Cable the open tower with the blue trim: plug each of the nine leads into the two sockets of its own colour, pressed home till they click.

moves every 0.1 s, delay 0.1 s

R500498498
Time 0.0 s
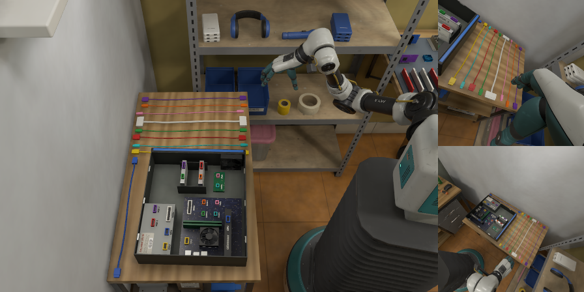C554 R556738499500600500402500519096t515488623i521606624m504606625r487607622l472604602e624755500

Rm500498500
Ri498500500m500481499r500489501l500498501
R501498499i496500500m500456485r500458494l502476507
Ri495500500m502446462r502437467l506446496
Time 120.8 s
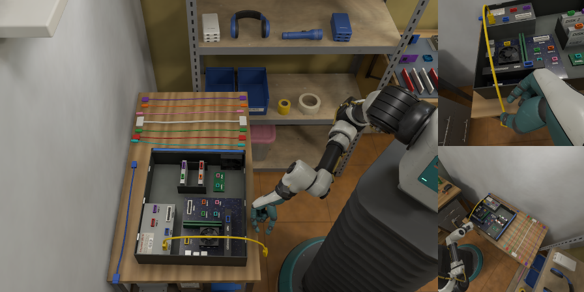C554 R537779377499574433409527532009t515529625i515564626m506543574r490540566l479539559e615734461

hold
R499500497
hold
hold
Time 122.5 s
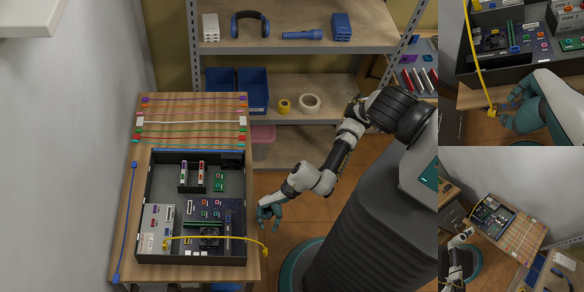C554 R543788384498575434413531538014t515526625i515567626m506543574r490540566l479539559e622732462

R527503530507523487500
R529501533508526487500
R529498533508525488500
R528496530507523490500
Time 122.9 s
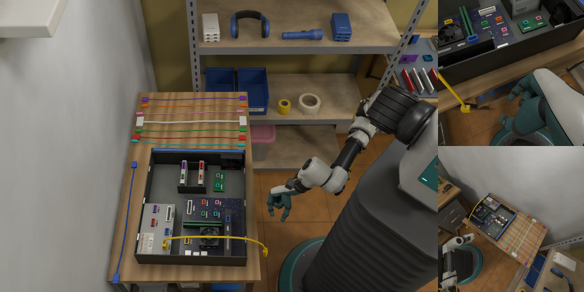C554 R553789396492582443435539565016t515525625i515568626m506543574r490540566l479539559e632729461

R522496524506519492500
R516496517505514495500
R508497508503507497500
hold
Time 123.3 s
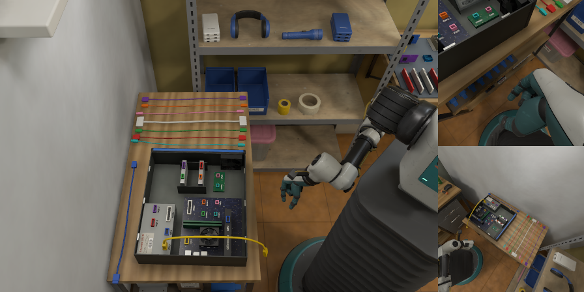C554 R562788408487587453460539583016t515525625i515568626m506543574r490540566l479539559e640727461

hold
hold
B501501500
B506505497
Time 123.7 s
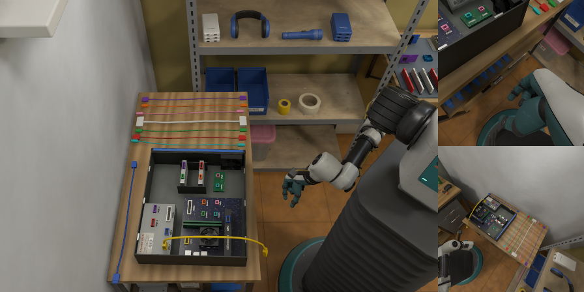C554 R563788408487588454462538584016t515525625i515568626m506543574r490540566l479539559e640727460

B515514493
B526525487
B535534483
B542540480
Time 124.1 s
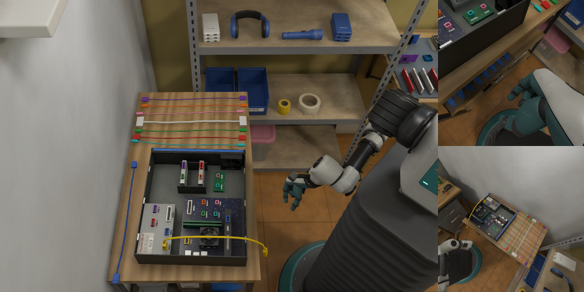C554 R563788404486588454463539584016t515525625i515568626m506543574r490540566l479539559e642728452

B545543479
B545542479
B542539480
B535532483
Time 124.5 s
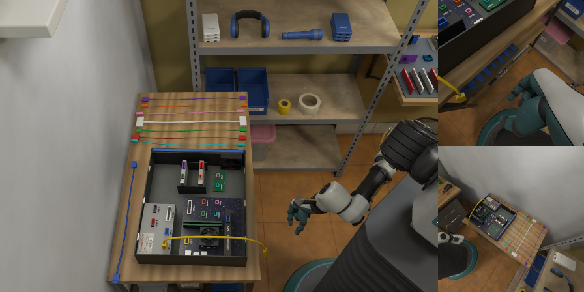C554 R565788381483588455468538587016t515525625i515568626m506543574r490540566l479539559e646727427

B526524487
R501499502 B516515492
hold
hold
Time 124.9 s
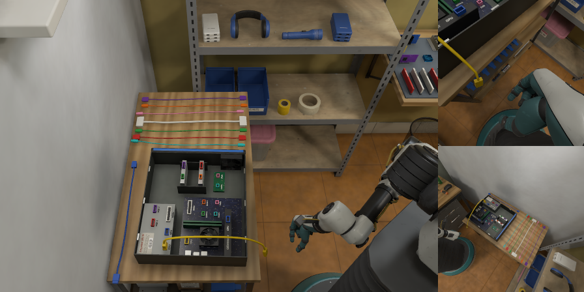C554 R564788369482588456472538588016t515525625i515568626m506543574r490540566l479539559e647726413

hold
hold
hold
hold
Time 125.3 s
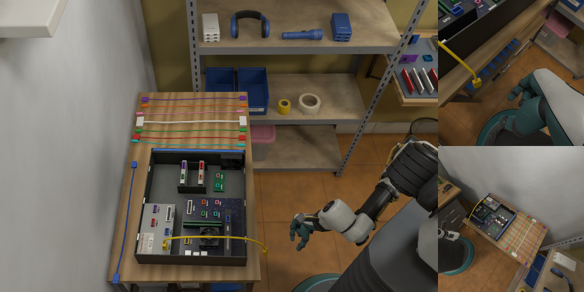C554 R565788370482588456472538588016t515525625i515568626m506543574r490540566l479539559e647726413

hold
hold
hold
R495500500501504500500
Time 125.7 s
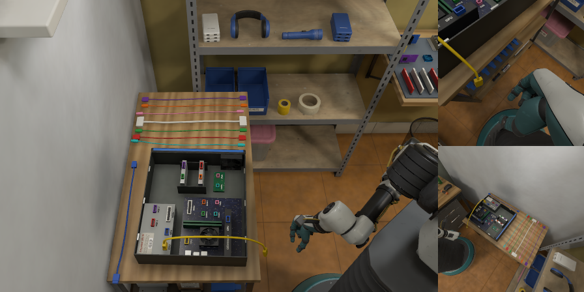C554 R565788369482588456472538588016t515525625i515568626m506543574r490540566l479539559e647727412

R489501499503508500500
R481502499505513500500
R476501499506517499500
R471498499507521500500
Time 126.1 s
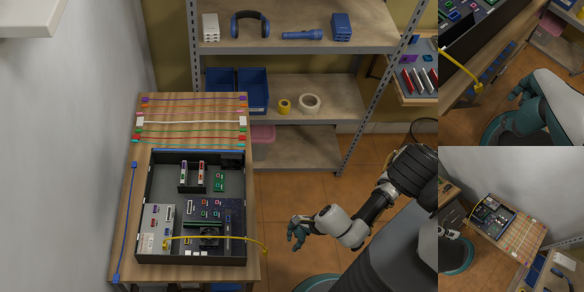C554 R560789370477589461481535592016t515525625i515568626m506543574r490540566l479539559e643732408

R470495499508523500500
R472497498508522501500
R477500497507519501500
R485508497504512501500
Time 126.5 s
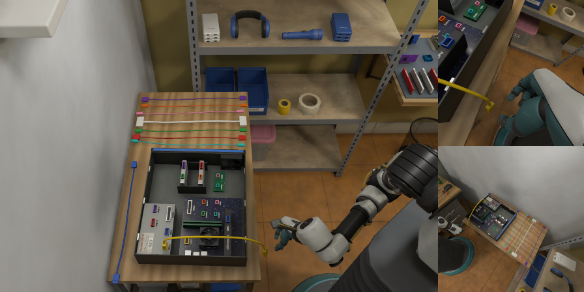C554 R548788371468592479510526596016t515525625i515569626m506543574r490540566l479539559e628744398

R492514497502506500500
R497512499
hold
R500499499
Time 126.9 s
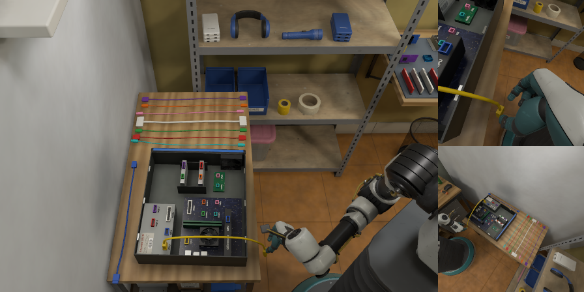C554 R544793370465593487521522595016t515525625i515569626m506543574r490540566l479539559e623747392

hold
R500500498
R498506498501502501500
R496514497501504501500
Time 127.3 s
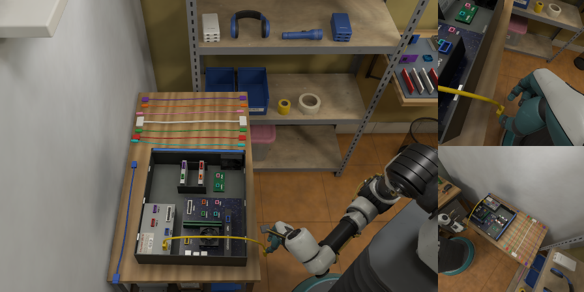C554 R543793370465593487521522595016t515525625i515568626m506543574r490540566l479539559e623747392

R496519497
R497520497501502500500
R498517498
R499513498
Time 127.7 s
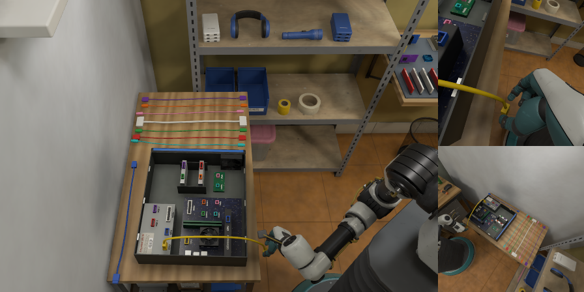C554 R542801370464593489525521595016t515525625i515568626m506543574r490540566l479539559e623748389

R499507499
hold
R500499499
hold
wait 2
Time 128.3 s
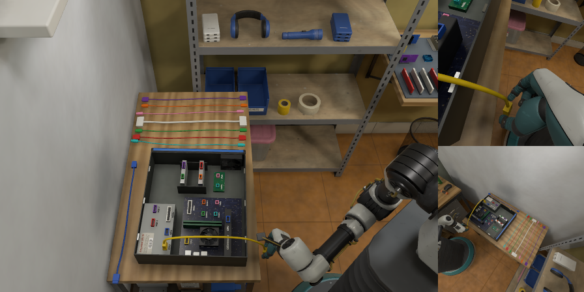C554 R542804370464593489525521595016t515525625i515569626m506543574r490540566l479539559e622749388

hold
R500499500
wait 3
Rt500506500i500494500
hold
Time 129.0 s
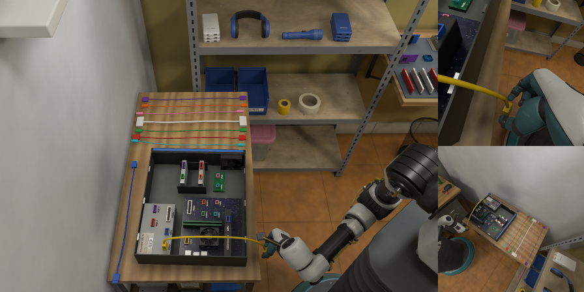C554 R542804370464593489525521595016t515525625i515568626m506543574r490540566l479539559e622749388

Rt500506500i500494500
Rt499505500i500494500
Rt500505498i501494498
Rt502516494i503483493m500500498r500500498l500500498
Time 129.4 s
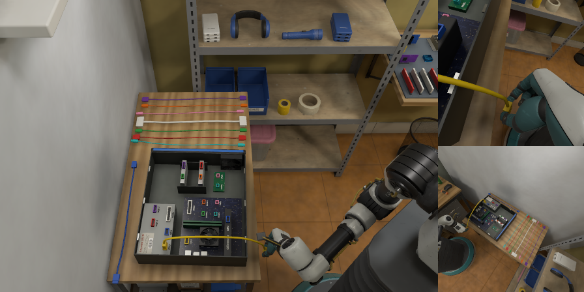C554 R542804370464593489525521595007t515530625i515562626m506543574r490540566l479539559e622749388

Rt503527489i505474488m500500497r500500497
Rt504531487i505471487m500500497r500500497l501500497
Rm500500497r500500497
Rm500500497r500500497l501501498
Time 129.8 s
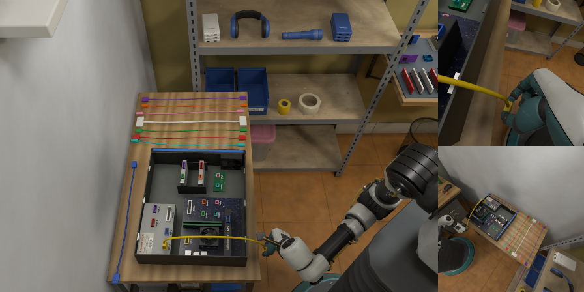C554 R542804370464593489525521595005t515532624i516560625m506544571r490540563l479539557e622749388

Rm500500497r500500497l500500498
Ri505472486m500500497r500500497l500500498
hold
Rt504529488m500500497r500501497l500501498
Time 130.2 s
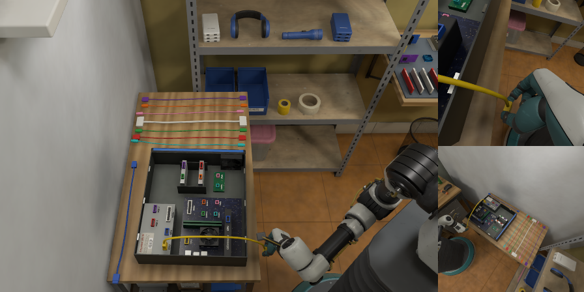C554 R542804370464593489525521595005t515532624i516561625m507544568r490540560l479539554e622749388

hold
R499494499m500500497l500501498
R498485500501499501500
R495474500502497504500m500501498r500501499l500501499
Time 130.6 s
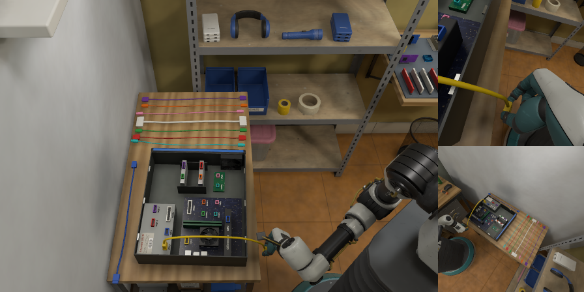C554 R541803370463592489525521595005t515532624i516560625m507544564r490541557l478541552e622749388

R491465501503495507500
R486457501505494510500
R481452501508492513500r499501499
R475453500510491514500
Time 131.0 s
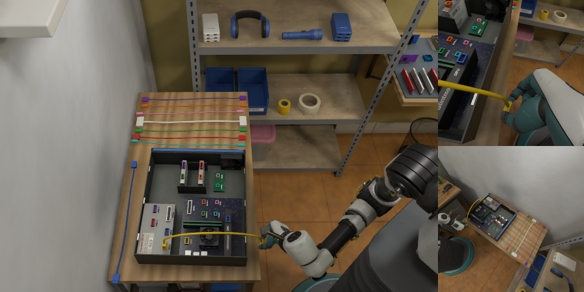C554 R537788371454588491516518597006t515532624i516560625m507545563r490542556l478541551e622748391

R468458498510491513500
R459471495509492507500
R450489493506493500500
R444500494505495496500
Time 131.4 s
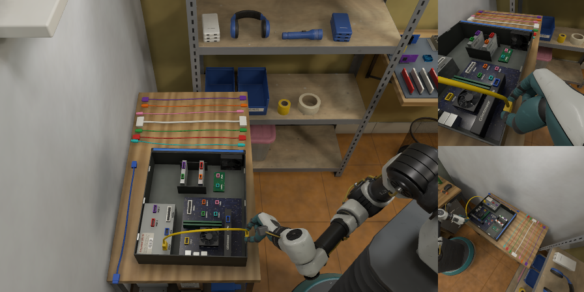C554 R522773370443582496501506600006t515532624i516560625m507545563r489542556l478542551e615749390

R443500498504497494500
R444494502503499494500
R445487507502500494500
R449487510502502495500
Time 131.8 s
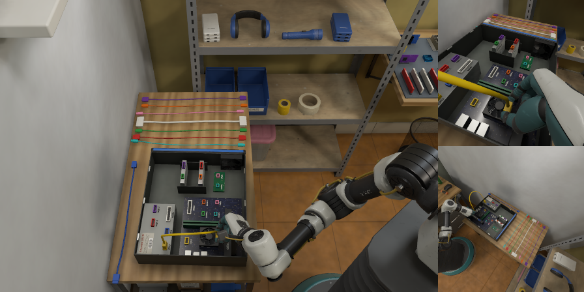C554 R499773370450587498498502600006t515532624i516560625m507545563r489542556l478542551e592748388

R454490512501502495500
R466499510501502496500
R480508506
R492512501
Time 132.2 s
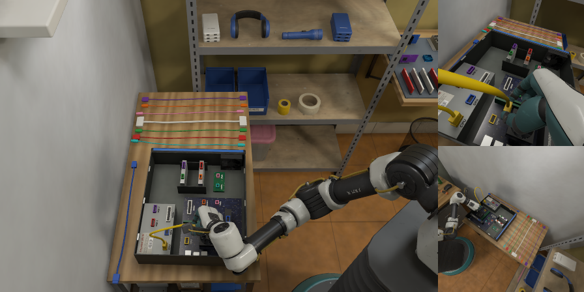C554 R481771375456590501501500600006t515532624i516560625m507545563r489542556l478542551e574742385

hold
R501500499
hold
hold
